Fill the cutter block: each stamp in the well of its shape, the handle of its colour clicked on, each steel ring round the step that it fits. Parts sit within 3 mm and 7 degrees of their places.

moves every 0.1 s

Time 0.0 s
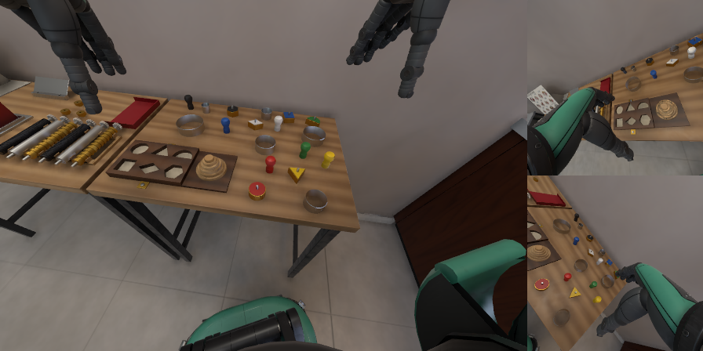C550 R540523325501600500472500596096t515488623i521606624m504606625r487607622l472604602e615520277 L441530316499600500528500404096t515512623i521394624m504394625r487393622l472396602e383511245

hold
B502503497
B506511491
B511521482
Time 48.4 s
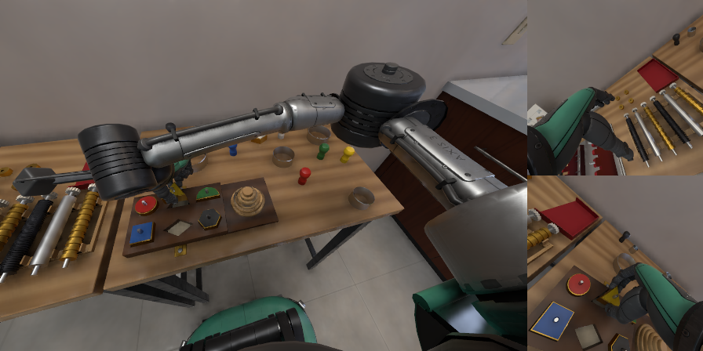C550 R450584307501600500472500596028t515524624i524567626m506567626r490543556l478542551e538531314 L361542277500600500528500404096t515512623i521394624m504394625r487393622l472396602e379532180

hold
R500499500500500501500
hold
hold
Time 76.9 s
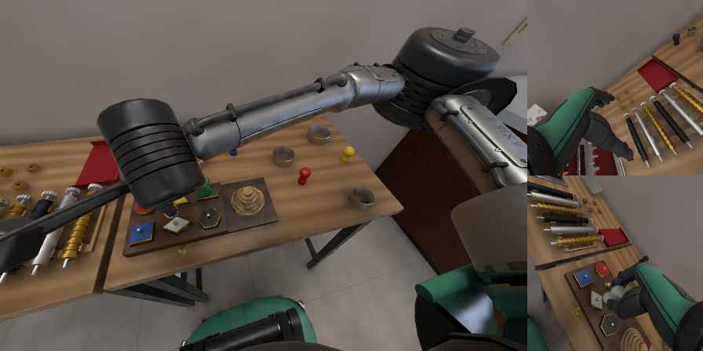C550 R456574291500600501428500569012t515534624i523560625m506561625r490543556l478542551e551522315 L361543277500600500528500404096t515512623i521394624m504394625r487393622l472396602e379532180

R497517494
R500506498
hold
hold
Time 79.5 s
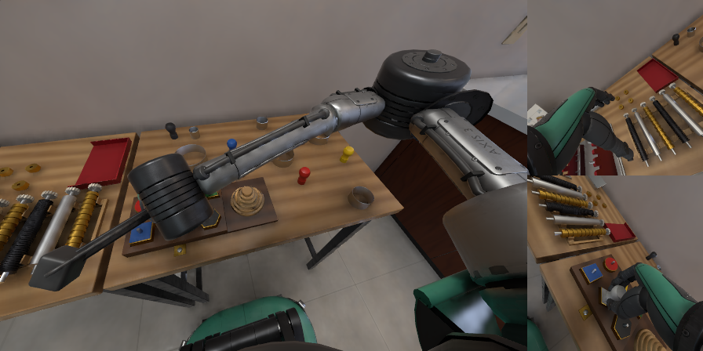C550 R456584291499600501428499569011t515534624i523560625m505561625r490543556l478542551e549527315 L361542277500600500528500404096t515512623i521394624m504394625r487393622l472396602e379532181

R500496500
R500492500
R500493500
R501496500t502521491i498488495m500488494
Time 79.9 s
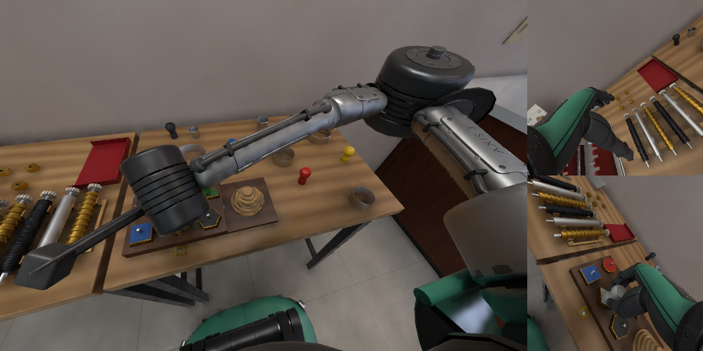C550 R456582290500600500428500569011t515535624i524561625m506561625r490543556l478542551e549527315 L361542277500600500528500404096t515512623i521394624m504394625r487393622l472396602e379532180

hold
hold
R500503500t502516494i498491497m500491496
R500505499t501506499i499497500m500497499
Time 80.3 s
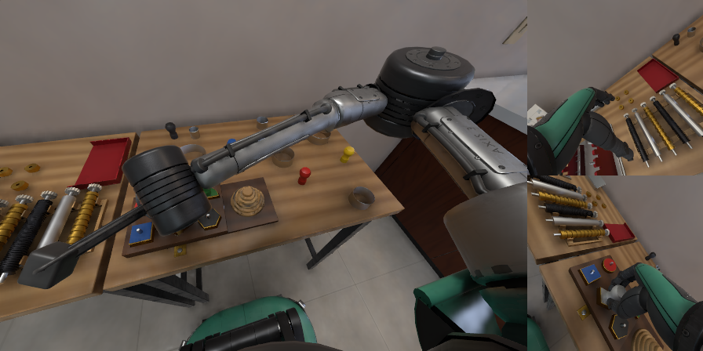C550 R456583290500600500428500569011t515535623i523561625m506561625r490543556l478542551e549527315 L361542277500600500528500404096t515512623i521394624m504394625r487393622l472396602e379532180

Rt500499500i500501500m500501500
Rt500499500i500501500m500502500
Rt500499500i500501500m500502500
Rt500498500i500502500m500502500
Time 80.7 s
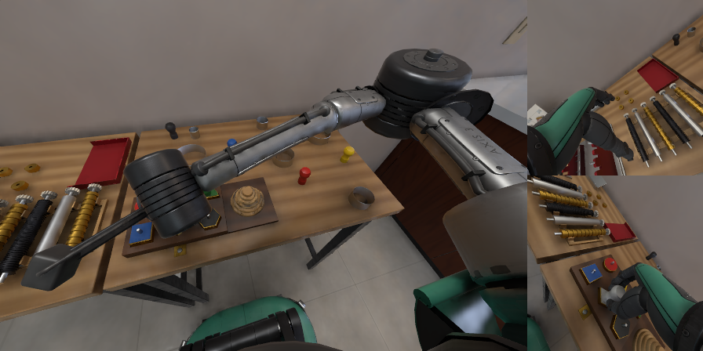C550 R456583290500600500428500569016t515533624i524563625m506563625r490543556l478542551e549527315 L361542277500600500528500404096t515512623i521394624m504394625r487393622l472396602e379532180

Rt500494500i500506500m500505500r500499501l500499501
Rt500488500i500511500m500511500r500500503l500500503
Rt500488500i500510500m500510500r500499504l500499504
Rr500499503
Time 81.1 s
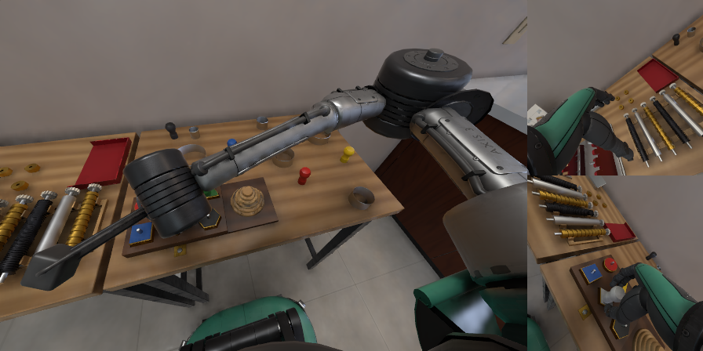C550 R456583290500600500428500569038t515521624i524574625m506574625r490542560l478541554e549527315 L361542277500600500528500404096t515512623i521394624m504394625r487393622l472396602e379532180

Rr500497504l501497504
Ri500501500r500498504l501498503
Rr500498503l501499503 Li501500500r500507501l500501501
Rr500500502 Li502500500m501500500r500533498l502518507
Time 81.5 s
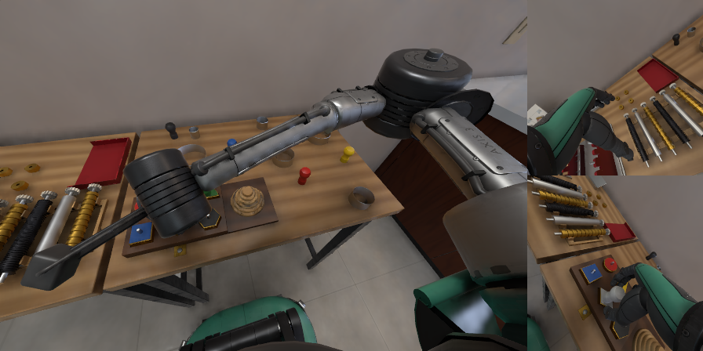C550 R456583290500600500428500569042t515519624i524575625m506575625r490539564l479539558e549527315 L361542277500600500528500404096t515512623i522395624m504394625r488399622l472397603e379532180

Rr500500502l500500502 Li502500500m502500500r501561474l505549500
Lr502553453l507562474
Lr500528451l504541454
Lr501506475l501514462
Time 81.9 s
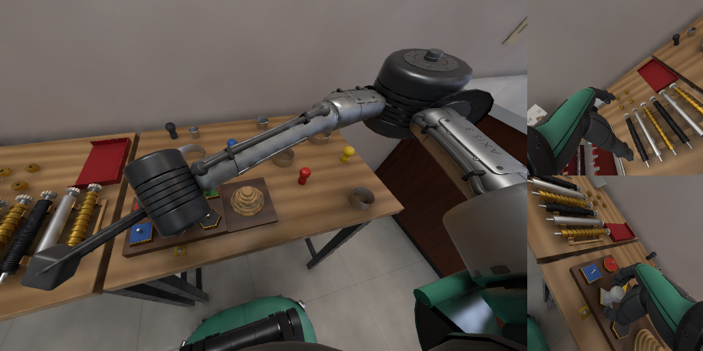C550 R456583290500600500428500569042t515519624i524575625m506575625r490540566l478539560e549527315 L361542277500600500528500404096t515512623i523394624m506394625r489460573l478462571e379532180

Ll500500481
Lr501500498l501500497
R500492500 L504500506500501500500t500495501i500508501m500505500r500500496l501500497
R500477500e502486499 L513501518501504500500t500490501i500514501m500511500r500500496
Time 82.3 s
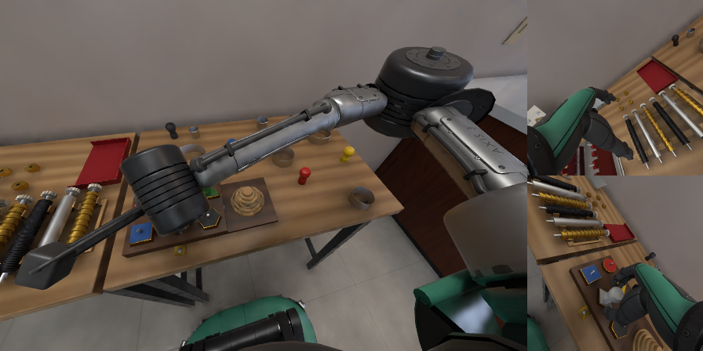C550 R456581290500600500428500569042t515519624i524575625m506575625r490540566l478539560e549527315 L362542279500600500527500404095t515509624i523400625m506397625r490460568l479461561e379532181

R506468504 L521503530500507500500t500489501i501514500m500512500
R517471511 L527507538500509500500t500487500i501511500m500512500
R530481519 L530511542500510500500t500488500i500512500m500512500
R540489525 L531514542500510500500t500488500i500513500m500512500
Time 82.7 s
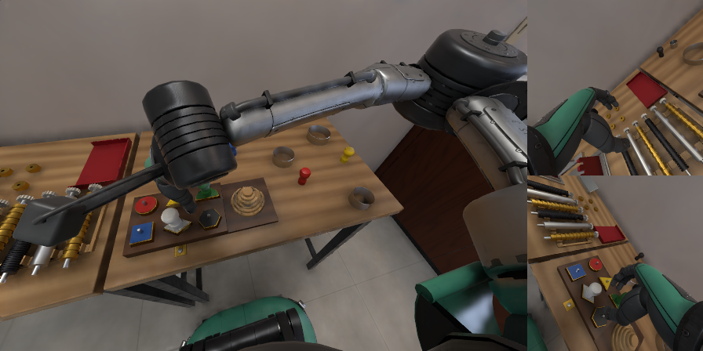C550 R465570296500600501428499569042t515519624i524575625m506575625r490540566l478539560e559522314 L373546296500600500513500401063t515493624i524417625m506413625r490460566l479461560e375529192

R545493527e558501487 L531516541501510500500t500487500i500510500m500512500
R546494526 L529518540501510500500t500490500m500505500
R547492525 L528520540501510500500t500497500m500505500
R547491525 L528521540501509500500t500498500m500504500
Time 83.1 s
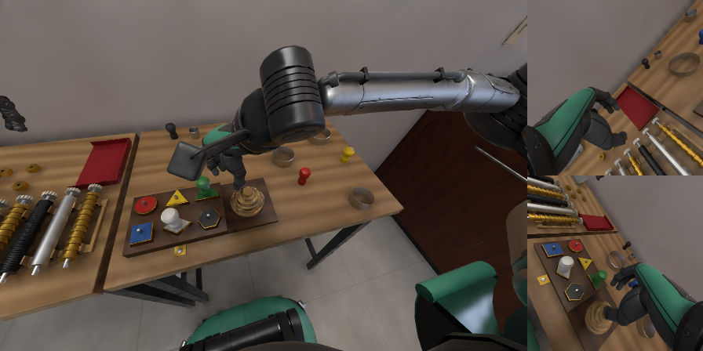C550 R485567308500600501427499569042t515519624i524575625m506575625r490540566l478539560e585523307 L386555314500600500498500400045t515483624i524425625m506423625r490460566l479461560e372528208

R547490524 L528522539501509500500t500498500i500502500m500502500r500500499e501498538
R548489523 L528522539500509500500t500499500i500501500m501501500
R548487522500500500500 L528521539501510500500t500498500i500501500m500502500
R548487521 L527522539501510500500t500499500i500499500m500501500
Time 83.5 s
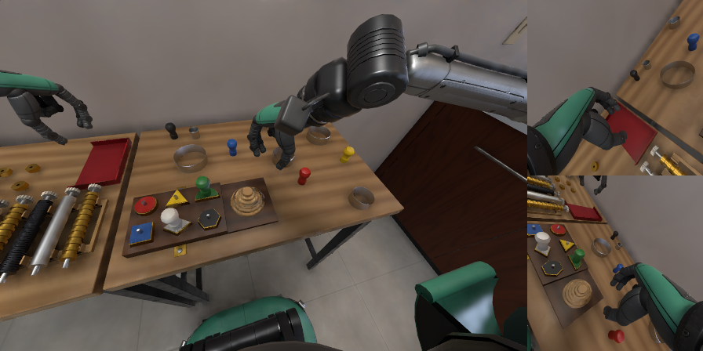C550 R506562318500600501427499569042t515519624i524575625m506575625r490540566l478539560e605526291 L397564331500600500483500401041t515481624i524426625m506425625r490460566l479461560e373528225

R549488521 L527522539501509500500
R549487520 L528521540501509500500
R549487518 L528519540501510501500e518503543
R550487517 L529517541501510501500
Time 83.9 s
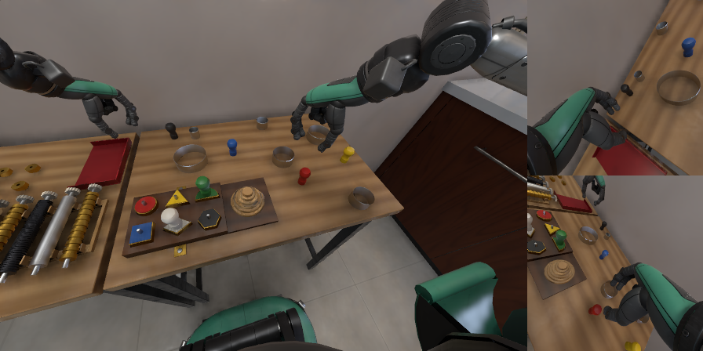C550 R527557327500600500427500569042t515519624i524575625m506575625r490540566l478539560e617528274 L409573349499600499469499405041t515481624i524425625m506425625r490460566l479461560e379530243

R551487516 L529514541501509500500
R551488515 L529512542501510500500
R550489515 L527508540501510500500
R551490514e506506480 L524504534501508500500
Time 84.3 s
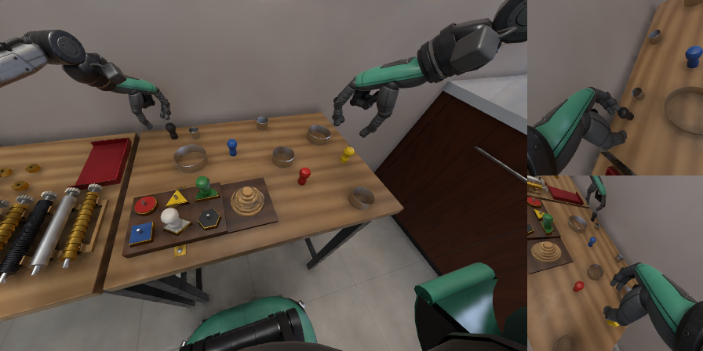C550 R549552333500600500427500569042t515519624i524575625m506575625r490540566l478539560e622529261 L421578366500600500455499410041t515481624i524425625m506425625r490460566l479461560e392533262

R552491512e504507483 L517502524501505500500e526500524
R552491511e503506486 L508500511
R551492510 L501497503501501500500
R552495509
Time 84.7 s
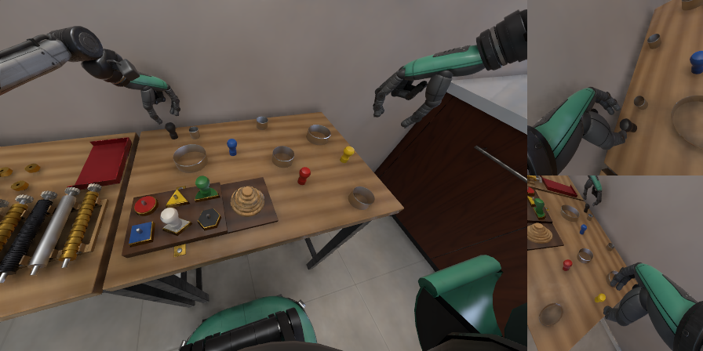C550 R572548339500600500427500569042t515519624i524575625m506575625r490540566l478539560e624532255 L425578371500600500452500412041t515481624i524425625m506425625r490460566l479461560e400533269

R549496509
R542498507
R530499504
R515499502
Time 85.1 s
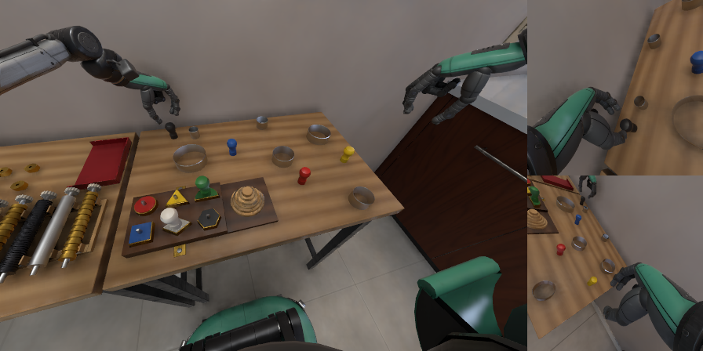C550 R587548341500600500427500568042t515519624i524575625m506575625r490540566l478539560e624532252 L425578371500600500452500412041t515481624i524425625m506425625r490460566l479461560e399533269

hold
hold
hold
hold
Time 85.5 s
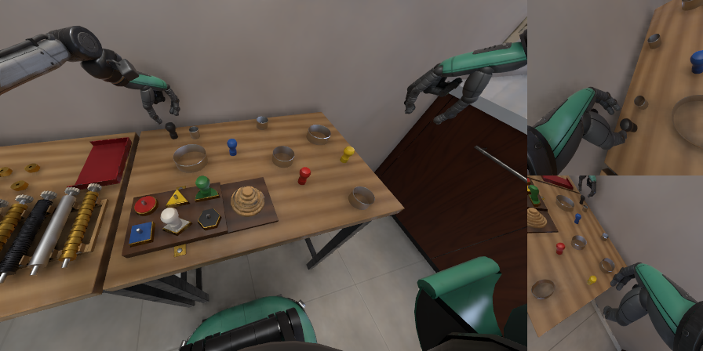C550 R588547342500600500427500569042t515519624i524575625m506575625r490540566l478539560e624532253 L425578371500600500452500412041t515481624i524425625m506425625r490460566l479461560e400533269

L499510499
L499521499
L499529499
L499529500t500497500i500503500m500503500
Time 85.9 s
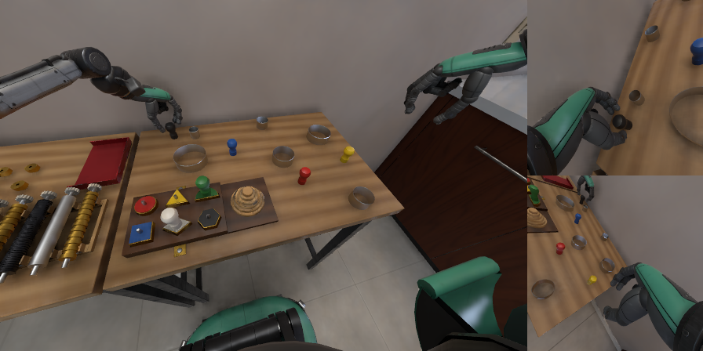C550 R588547342500600500427500569042t515519624i524575625m506575625r490540566l478539560e624532253 L424588371500600500452500412041t515481624i524425625m506425625r490460566l479461560e399537268

L500522499t500492500i500508500m500508500
L500512499t500488500i500512500m500512500
L500505500t500489500i500512500m500512500
Lt500497500i500501500m500501500
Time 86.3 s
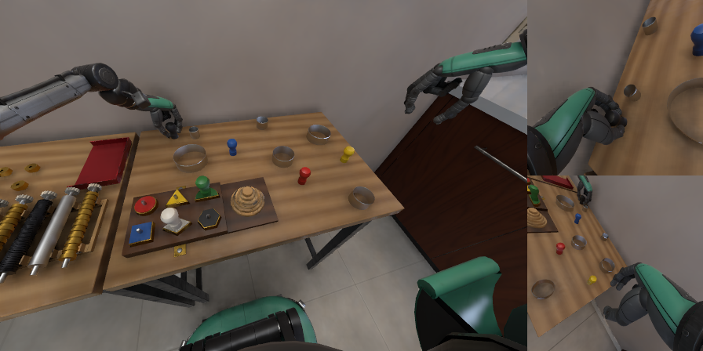C550 R588547342500600500427500569042t515519624i524575625m506575625r490540566l478539560e624532253 L424593371500600500452500412017t515469625i524438626m506438626r490460566l479461560e400540268

Lt500495499i499503499m500503499l500499499
Lt501491497i499505498m500504498r500500497l500500497
Lt501489497i499507499m500507498l501500497
Lm500505498r500500497l501500497
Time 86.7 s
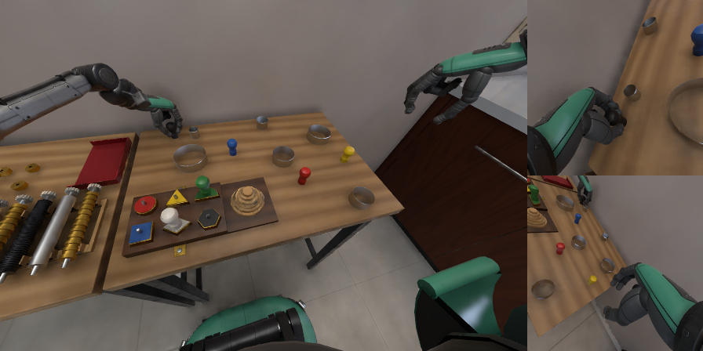C550 R588547342500600500427500569042t515519624i524575625m506575625r490540566l478539560e624532253 L424593371500600500452500412014t516467624i524438625m506439625r490460563l479461557e400540268

Li499506498r500500497l501499497
hold
Lr500500497l500500498
Lr500499497l500500498
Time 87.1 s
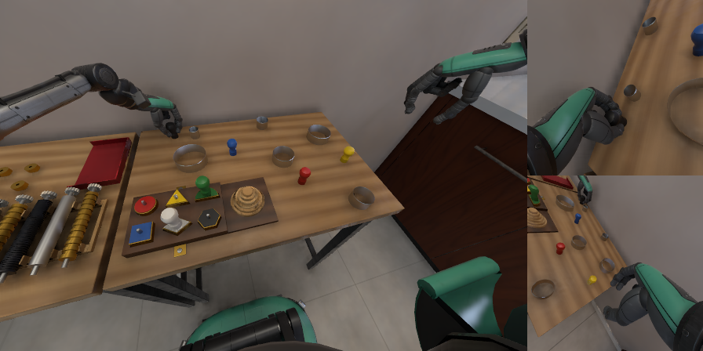C550 R588547342500600500427500569042t515519624i524575625m506575625r490540566l478539560e624532253 L424593371500600500452500412013t515468624i523439625m506439625r490460560l479460554e400540268

L500497499
L500485498
L502471497500501500500m500504499r500499498l500499499e496484498
L506460490500504501500
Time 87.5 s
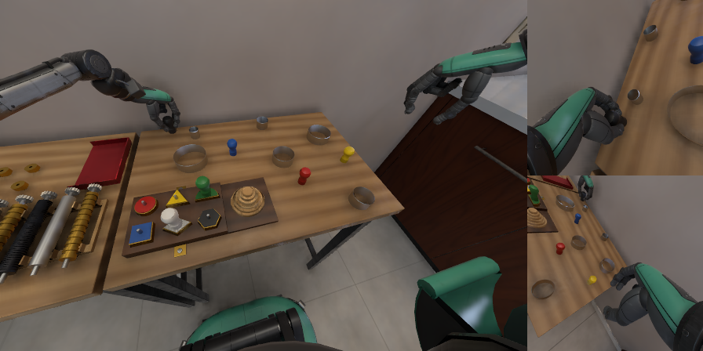C550 R588548342500600500427500569042t515519624i524575625m506575625r490540566l478539560e624532253 L425585370500600500451500413013t515467624i523439625m506439625r490459557l479460552e399537268

L512454481500507500500
R500500499 L517460470500511500500t500490497r499499499l500499499
L522470461500515500500
L525482455499518500500e481495481
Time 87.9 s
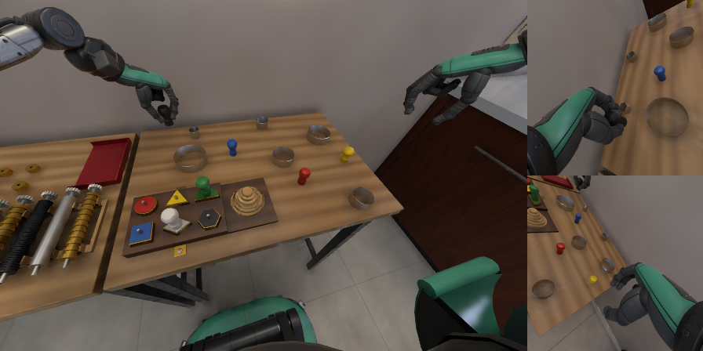C550 R588548342500600500427500569042t515519624i524575625m506575625r490540566l478539560e624532253 L433569356499600501436500423013t515467624i523439625m506439625r490458556l478458551e392532262

L527490453499519500500e483497481
L529496452499519500500e485501481
L529498452499519499500e488503484
L529501451499519500500e490504486
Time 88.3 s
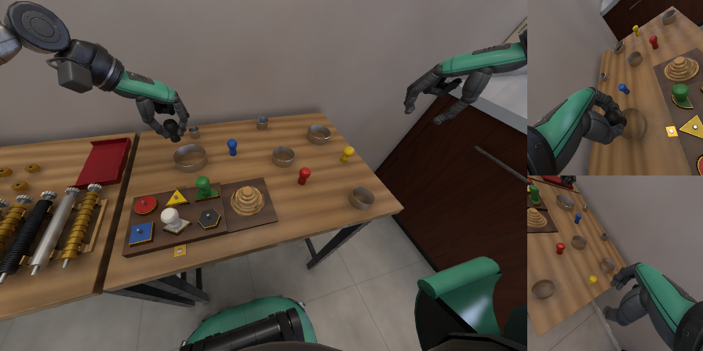C550 R588548342500600500427500569042t515519624i524575625m506575625r490540566l478539560e624532253 L446568336499600501417499444013t515467624i523439625m506439625r490458556l478458551e385531253

L528501451499520500500e491503487
L529500451499520499500
L529500451499519499500
L529500451499519500500
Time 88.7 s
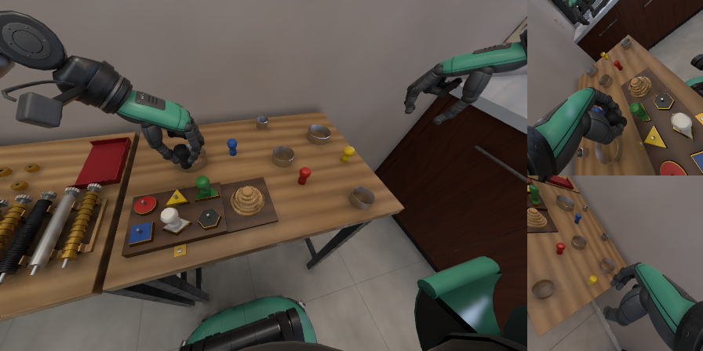C550 R588547341500600500427500569042t515519624i524575625m506575625r490540566l478539560e624532253 L458568315499600501405499469013t515467624i523439625m506439625r490458556l478458551e382532248

L529500452499519500500e498500497
L528504452500519500500e499500498
L526510456500518500500t502490497r500499500e500504500
L517521472499511500500
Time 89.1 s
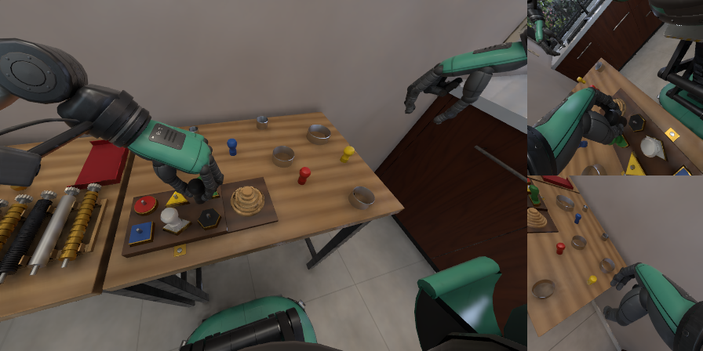C550 R588547341500600500427500569042t515519624i524575625m506575625r490540566l478539560e624532253 L470571296498600501400498495013t515467624i524439625m506439625r490458556l478458551e381533247

L507529490499504499500
L501522498
hold
L500500500
